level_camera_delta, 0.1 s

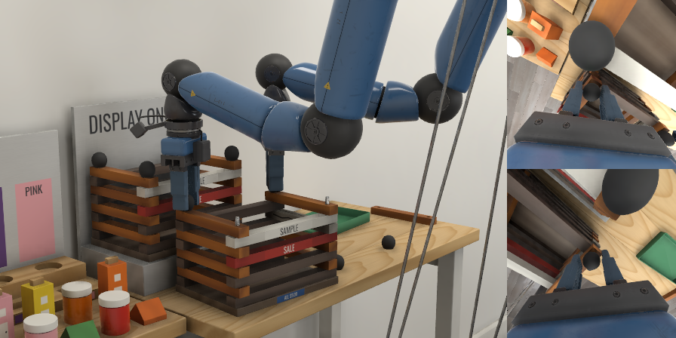R 41 345 1597, 0 100 -1, -9 1 100, 38. L -127 346 1446, 1 100 0, 38 0 92, 34. Base. Camera 1323, 0 19 98, 100 1 0

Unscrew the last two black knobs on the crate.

R500500500500505500465 L500500500500505500466 B500500500
